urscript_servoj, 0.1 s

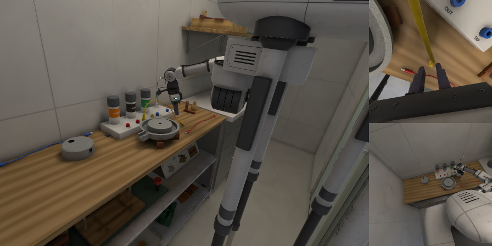R joints 80 104 -106 109 93 -82 -20, 628 -266 894, -13 -17 -98, 72 -69 3, 25. Torso joints 667. Base. Camera 29 607 1325, 47 -77 -43, -82 -56 10
servoj([1.4000, 1.8125, -1.8452, 1.8978, 1.6192, -1.4352, -0.3442])
rq_move(197)
set_torso([0.667])
set_base([0.000, 0.000, 0.0000])

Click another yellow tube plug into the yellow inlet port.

servoj([1.4023, 1.8103, -1.8494, 1.8845, 1.6315, -1.4426, -0.4036])
set_base([0.000, 0.000, 0.0001])
